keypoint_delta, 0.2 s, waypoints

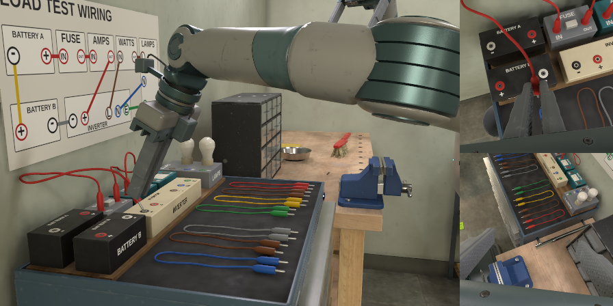R 348 -84 1368, -46 77 -45, -69 0 72, 128. L -161 216 759, -42 89 18, 40 1 92, 11. Base. Camera 344, 0 20 98, 100 1 0

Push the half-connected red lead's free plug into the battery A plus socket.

R500500500 L484519504447460517454460538 B500500500
